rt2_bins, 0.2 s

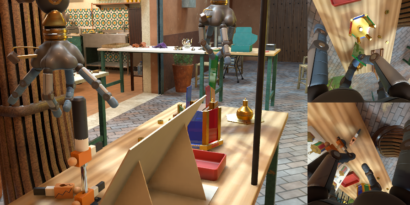R 416 -428 238, 0 0 -100, -25 97 0, 35, tips 0 -27 179, 146 0 157, 0 27 179, -146 0 158. L 679 114 328, -6 7 -100, -82 -57 1, 0, tips 0 9 178, 127 0 172, 0 -8 178, -129 0 171. Base. Camera 1033 -1124 474, -43 87 -24, 90 44 -2

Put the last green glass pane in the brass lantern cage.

0 128 128 128 128 128 128 210 128 128 128 128 128 128 128 128 128 128 128 128 136 113 111 129 129 134 254 128 128 128 128 128 128 128 128 128 128 128 128 128 128 128
